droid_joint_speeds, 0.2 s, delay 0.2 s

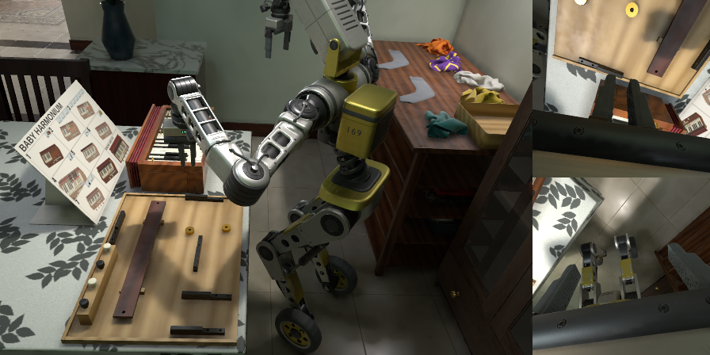R joints 140 40 -110 103 -51 96 -121, 370 -162 334, 0 0 -100, 0 -100 0, 110. L joints 106 103 -83 123 -80 111 154, 261 436 205, 1 0 -100, 74 67 1, 16. Torso joints 335. Base. Camera -385 1056 824, 42 -68 -60, -82 -57 6

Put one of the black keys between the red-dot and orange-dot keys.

[-0.01, 0.00, 0.00, 0.01, -0.01, -0.01, 0.01, 0.00, -0.86, 0.87, 0.27, -0.30, 0.04, -0.58, -0.12, 0.85, 0.005, 0.000, 0.000, 0.00]
